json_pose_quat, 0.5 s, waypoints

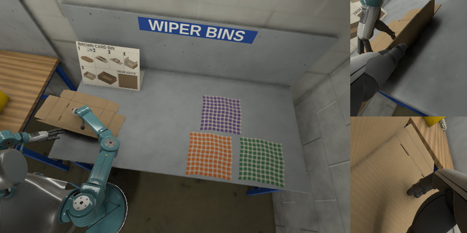R 569 120 836, 26 -1 -97, 16 99 3, 96, tips 15 -10 122, 21 98 126, 4 106 125. L 343 225 855, -10 -14 -99, -85 53 1, 29, tips 55 -104 74, 27 -143 96, 4 -152 103. Base. Camera 140 -542 1978, 44 5 -90, 21 -98 5
{"right": {"position": [0.569, 0.120, 0.836], "rotation": [0.129, 0.081, 0.988, 0.005], "gripper": 0.096, "thumb": [0.015, -0.010, 0.122], "index": [0.021, 0.098, 0.126], "middle": [0.004, 0.106, 0.125]}, "left": {"position": [0.343, 0.225, 0.855], "rotation": [0.077, 0.483, -0.871, 0.040], "gripper": 0.029, "thumb": [0.055, -0.104, 0.074], "index": [0.027, -0.143, 0.096], "middle": [0.004, -0.152, 0.103]}, "base": [0.000, 0.000, 0.000]}

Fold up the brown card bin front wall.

{"right": {"position": [0.569, 0.117, 0.829], "rotation": [0.127, 0.081, 0.989, -0.002], "gripper": 0.082, "thumb": [0.017, -0.007, 0.123], "index": [0.022, 0.091, 0.127], "middle": [0.005, 0.106, 0.125]}, "left": {"position": [0.352, 0.215, 0.860], "rotation": [0.079, 0.493, -0.865, 0.036], "gripper": 0.030, "thumb": [0.055, -0.104, 0.075], "middle": [0.005, -0.155, 0.099]}}
